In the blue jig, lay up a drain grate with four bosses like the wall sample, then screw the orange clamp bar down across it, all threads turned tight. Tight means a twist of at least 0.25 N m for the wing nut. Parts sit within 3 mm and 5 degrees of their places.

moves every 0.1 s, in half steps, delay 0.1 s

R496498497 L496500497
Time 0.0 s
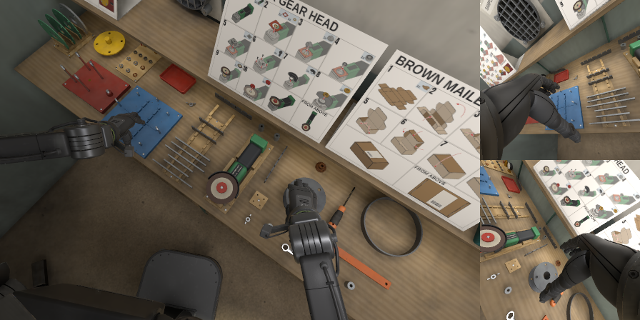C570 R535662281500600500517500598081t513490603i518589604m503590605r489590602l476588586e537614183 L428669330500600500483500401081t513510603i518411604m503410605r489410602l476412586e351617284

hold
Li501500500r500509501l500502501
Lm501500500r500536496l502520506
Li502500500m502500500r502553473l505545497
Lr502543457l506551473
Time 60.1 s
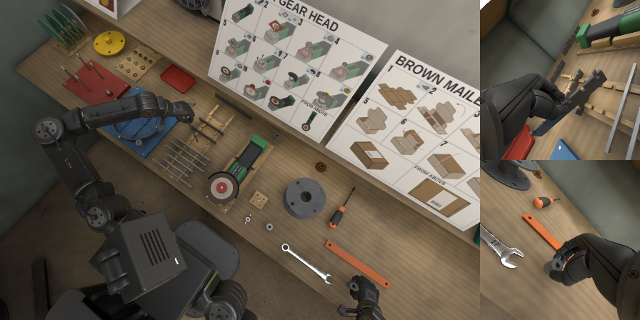C570 R602739225500600500549500587017t513524604i521554605m506553605r492536547l482535542e537708157 L449728376506600503410507456000t513466604i519455605m506455605r492464547l481465543e359683337

L360512558502458500500
Rt502520493m499489494 L360512558502456500500
L361512557502456500500
L361510557502456500500
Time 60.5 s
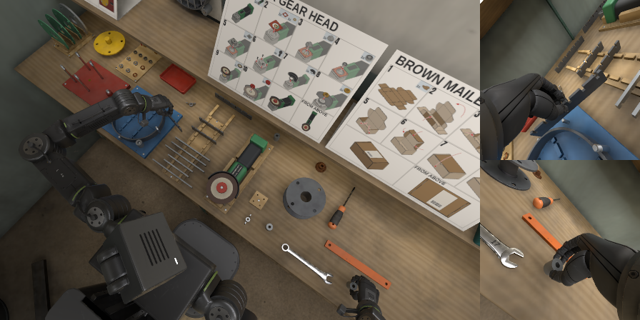C570 R602739225500600500549500587017t513524604i521554605m505553605r492536547l482535542e537708157 L428730385506600505423508437000t513466604i519455605m506455605r492464547l481465543e348690326

L363510555500458500500e469532449
L379508548500464502500e477528461
L403506538500470502500
L436504524502480502500
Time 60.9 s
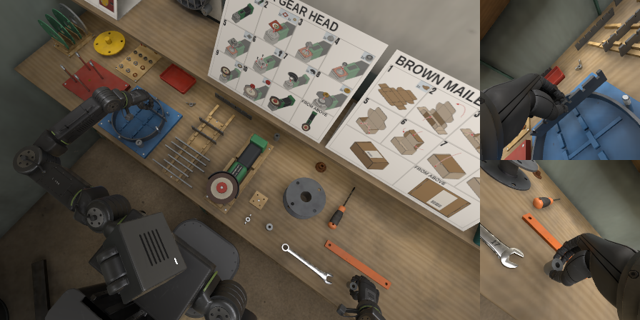C570 R602739225500600500549500587017t513524604i521554605m505553605r492536547l482535542e537708157 L407731394506600506438508422000t513466604i519455605m506455605r492464547l481465543e342695317

L465502514
hold
hold
hold
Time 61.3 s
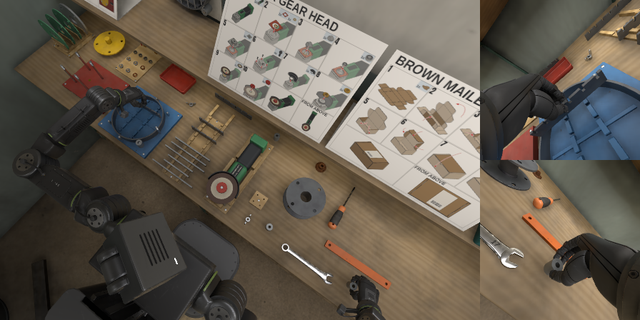C570 R602739225500600500549500587017t513524604i521554605m505553605r492536547l482535542e537708157 L401732396504600507443508418000t513466604i519455605m506455605r492464547l481465543e341696315

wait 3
R500500498
L500498498
hold
R500498498
hold
hold
L498500500502506500500
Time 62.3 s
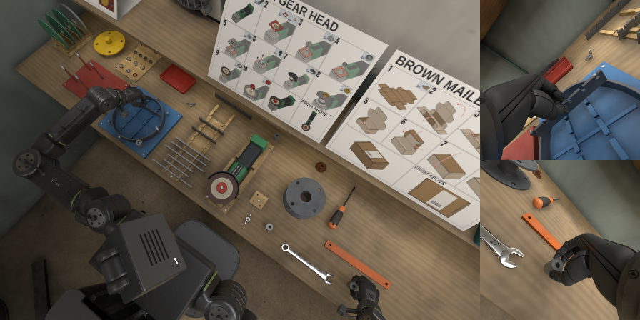C570 R602739225500600500549500587017t513524604i521554605m505553605r492536547l482535542e537708157 L401732396504600507443508418000t513466604i519455605m506455605r492464547l481465543e341696315

L498504500504510501500
L498508500504510501500
L498512498
L498518498500504500500
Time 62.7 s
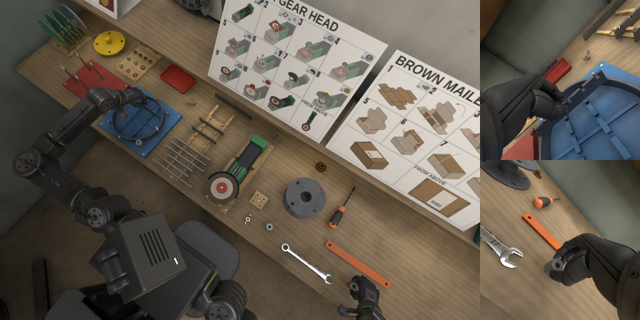C570 R602739225500600500549500587017t513524604i521554605m505553605r492536547l482535542e537708157 L401733396504600508440509421000t513466604i519455605m506455605r492464547l481465543e341697315

L500522498
L500526500
L502528502t504465477
L503522505
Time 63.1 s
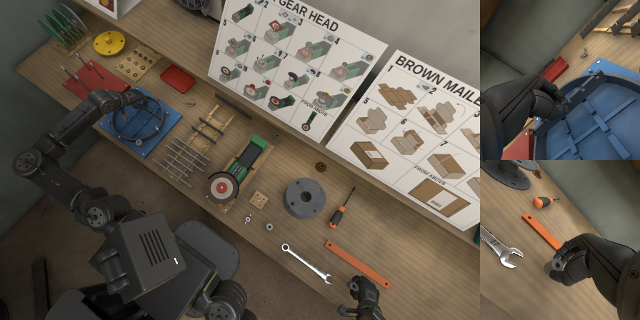C570 R602739225500600500549500587017t513524604i521554605m505553605r492536547l482535542e537708157 L401737396504600508439509421000t513466604i519455605m506455605r492464547l481465543e341696315

L505516505
L503508505
L500506500
L498508498
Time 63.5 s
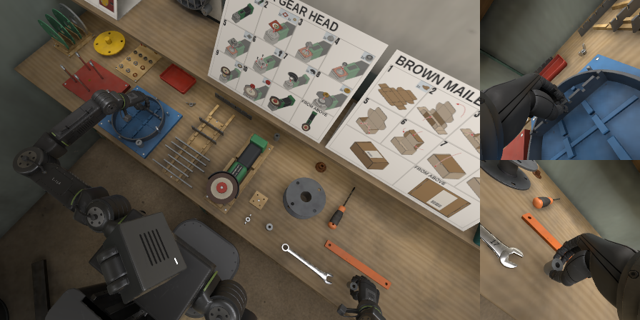C570 R602739225500600500549500587017t513524604i521554605m505553605r492536547l482535542e537708157 L402740397504600508439509421000t513466604i519455605m506455605r492464547l481465543e341696316

L498512498
L498510498
hold
hold
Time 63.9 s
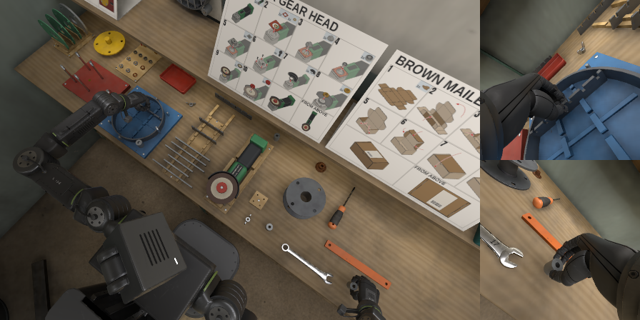C570 R602739225500600500549500587017t513524604i521554605m505553605r492536547l482535542e537708157 L402742397504600508439509421000t513466604i519455605m506455605r492464547l481465543e341696316

hold
Lt502480491i498510496m499511494
Lt499500500i500501500m500501500
L498498498t500501500i500499500m500499500
Lt500501500i500499500m498499500
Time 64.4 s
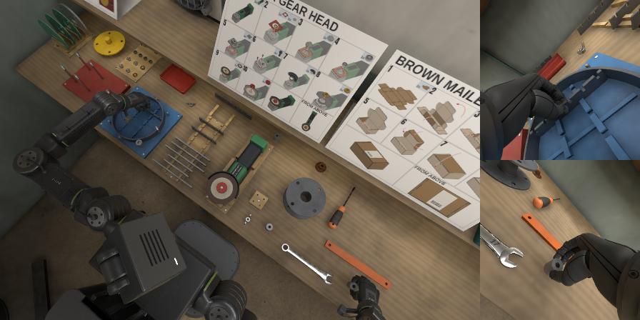C570 R602739225500600500549500587017t513524604i521554605m505553605r492536547l482535542e537708157 L402741397504600508439509421000t513467604i519454605m507455606r492464547l481465543e341696316

L497498495t500501499i500498499m499498499
L496496497t500502499i500498499m499498499
Lt500506500i500494500m500493499r500500502l500501502
L498492498t500505501i500493500m500493500r500501503l500501503
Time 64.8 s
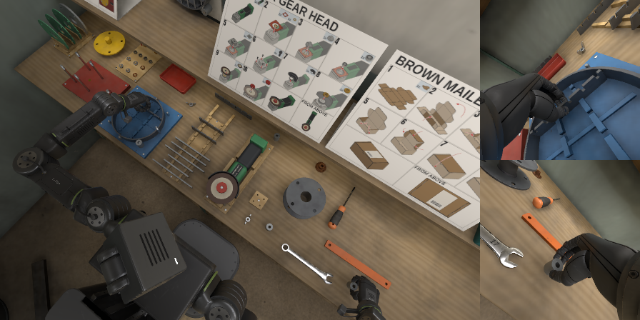C570 R603739225500600500549500587017t513524604i521554605m505553605r492536547l482535542e537708157 L402741397504600508439509421005t513469604i519451605m506452605r492464547l481465543e341696316

L498478498i500497500m500496500r500502506l501502504
L503462496r500501503l500501502
L523458488m500501500l501501503
L549464477498498500500r500500502
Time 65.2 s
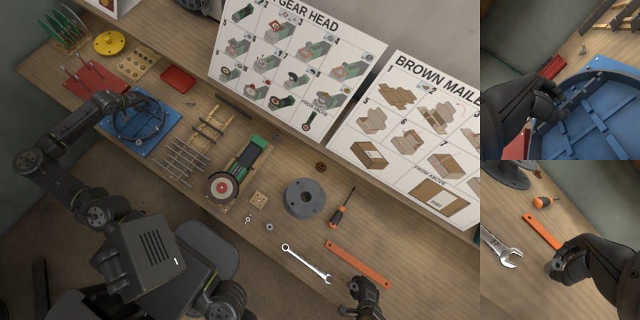C570 R602739225500600500549500587017t513524604i521554605m505553605r492536547l482535542e537708157 L402739397504600508439509421016t513474604i519446605m506446605r492466552l482467547e341696315

L583478463498498502500
L607490453496498501500l500500502
L622496446495498503500r500500502
L629498444496496501500
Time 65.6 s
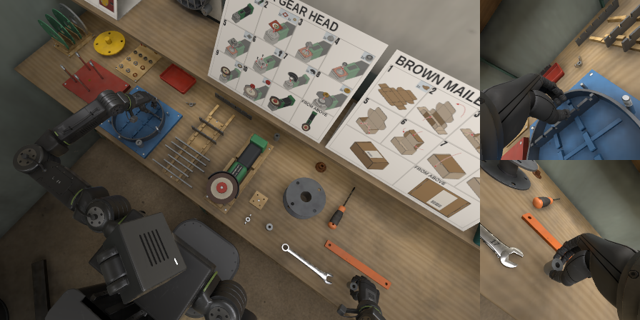C570 R602739225500600500549500587017t513524604i521554605m505553605r492536547l482535542e537708157 L412734392503600507440508421015t513474605i519447605m506447605r492466554l482467549e343694319

L629500442496496501500
Re500500500 L630500440496496501500e565458574
L630500440494498501500
L629498442494498501500
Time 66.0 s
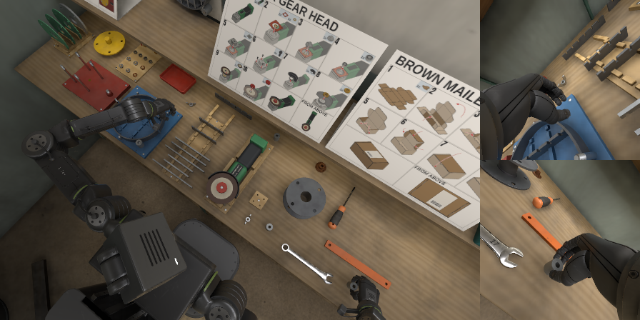C570 R603739225500600500549500587017t513524604i521554605m505553605r492536547l482535542e537708157 L433735383502600505441505419015t513474605i519447605m506447605r492466555l482467550e351689329

L629498442496496501500
L625500443496496501500e611450570
L610500450496496501500e603460559
L590500458e589468544
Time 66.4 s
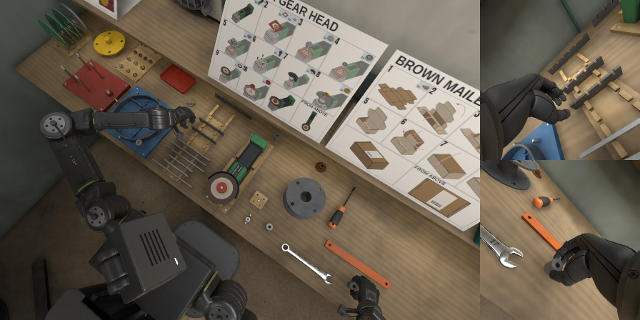C570 R603739225500600500549500587017t513524604i521554605m505553605r492536547l482535542e537708157 L451734375500600502443502418015t513474605i519447605m506447605r492466555l482467550e366681342

L556498472
Ri498489497m500490496
hold
L500500498
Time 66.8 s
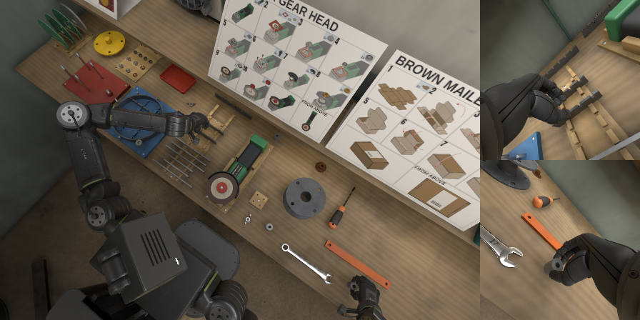C570 R603739225500600500549500587017t513524604i520554605m505553605r492536547l482535542e537708157 L466734369500600500444500417015t513474605i519447605m506447605r492466555l482467550e377677347

hold
hold
L498518500
L498536502
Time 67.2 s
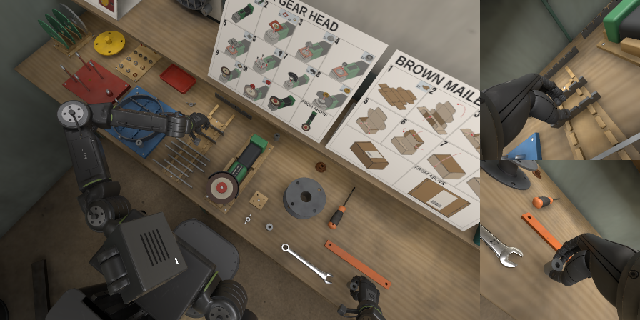C570 R603739225500600500549500587017t513524604i520554605m505553605r492536547l482535542e537708157 L466735369500600500444500417015t513474605i519447605m506447605r492466555l482467550e378677347

L498550502498500500500
L498550500
L498536500
hold
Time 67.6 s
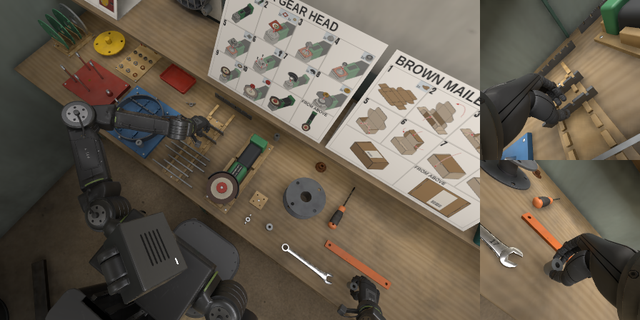C570 R603739225500600500549500587017t513524604i520554605m505553605r492536547l482535542e537708157 L466742369500600499444499417015t513474605i519447605m506447605r492466555l482467550e379679348

L496506499
Lt500497500i501501500m500502500
Lt500495500i501503500m500505500
Lt500495500i500503500
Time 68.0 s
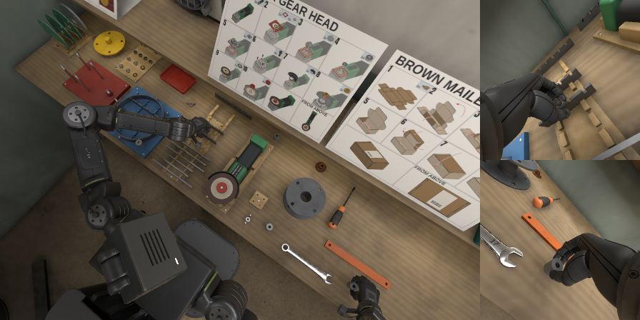C570 R603739225500600500549500587017t513524604i520554605m505553605r492536547l482535542e537708157 L466743369500600499444499417013t513473605i520447605m506448605r492466555l482467550e379680348

Lt500495500i500504500m500505500
Lt500495500i500504500m500505500
Lt500495500i500504500m500505500
Lt500500499i500504501m499500500
